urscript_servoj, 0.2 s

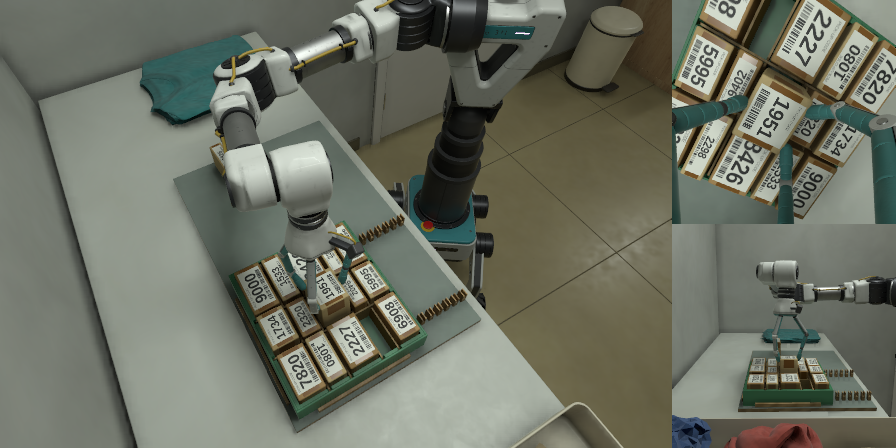R joints 90 59 -65 83 -97 101 -103, 624 -349 121, 11 4 -99, 57 -82 3, 61, tips 0 -49 199, 25 18 199, -26 18 199. Torso joints 244. Base. Camera 998 -275 875, -57 -6 -82, -9 100 -1
servoj([1.5708, 1.0224, -1.1394, 1.4427, -1.6971, 1.7542, -1.7890])
rq_move(166)
set_thumb([0.000, -0.049, 0.199])
set_index([0.025, 0.018, 0.199])
set_middle([-0.026, 0.018, 0.199])
set_torso([0.244])
set_base([0.000, 0.000, 0.0000])

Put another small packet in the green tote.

servoj([1.5827, 0.9486, -1.1790, 1.3646, -1.7340, 1.8081, -1.7981])
rq_move(187)
set_thumb([0.000, -0.028, 0.197])
set_index([0.026, 0.006, 0.198])
set_middle([-0.025, 0.004, 0.198])
set_base([0.000, 0.000, 0.0002])
